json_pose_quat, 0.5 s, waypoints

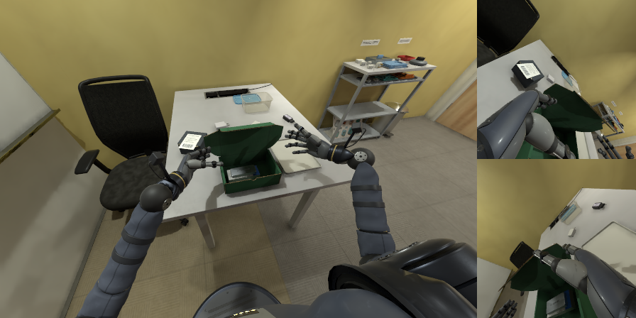R 513 -355 918, 34 93 -11, 91 -35 -22, 60, tips 81 63 98, 26 136 105, 5 139 115, -15 85 121, -30 55 99. L 535 -63 918, 19 -98 -12, -95 -21 21, 96, tips 15 12 123, 21 -101 126, 4 -106 125, -13 -107 122, -28 -105 102. Camera 128 -25 1304, 67 -22 -71, -31 -95 0
{"right": {"position": [0.513, -0.355, 0.918], "rotation": [0.440, -0.653, -0.359, -0.501], "gripper": 0.060, "thumb": [0.081, 0.063, 0.098], "index": [0.026, 0.136, 0.105], "middle": [0.005, 0.139, 0.115], "ring": [-0.015, 0.085, 0.121], "little": [-0.030, 0.055, 0.099]}, "left": {"position": [0.535, -0.063, 0.918], "rotation": [0.476, 0.624, -0.411, 0.463], "gripper": 0.096, "thumb": [0.015, 0.012, 0.123], "index": [0.021, -0.101, 0.126], "middle": [0.004, -0.106, 0.125], "ring": [-0.013, -0.107, 0.122], "little": [-0.028, -0.105, 0.102]}}

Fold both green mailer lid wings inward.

{"right": {"gripper": 0.030, "thumb": [0.056, 0.103, 0.076], "index": [0.026, 0.144, 0.097], "middle": [0.004, 0.155, 0.100], "ring": [-0.017, 0.144, 0.098], "little": [-0.039, 0.123, 0.085]}, "left": {"thumb": [0.024, 0.008, 0.124], "index": [0.021, -0.109, 0.123], "middle": [0.004, -0.108, 0.125], "little": [-0.028, -0.104, 0.103]}}
